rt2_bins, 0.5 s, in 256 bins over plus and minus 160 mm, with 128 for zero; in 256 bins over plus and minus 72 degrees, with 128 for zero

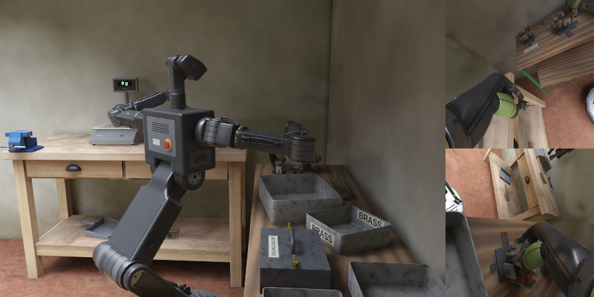R 413 -202 104, 28 0 -96, 4 100 1, 14, tips 13 27 124, 15 69 125, 6 45 63, -10 42 56, -22 41 51. L 334 310 222, 1 -1 -100, -87 50 -1, 0, tips 15 -36 124, 16 -58 125, 6 -43 75, -10 -40 66, -21 -39 59. Base. Camera -909 -1302 562, 65 73 -21, 74 -67 -2

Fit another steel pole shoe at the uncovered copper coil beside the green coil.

0 127 128 117 128 128 128 255 131 147 117 131 110 117 128 128 128 128 129 128 128 128 128 127 128 128 128 128 128 255 128 128 128 128 128 128 128 128 128 128 128 128 128 128 128 128 128 128
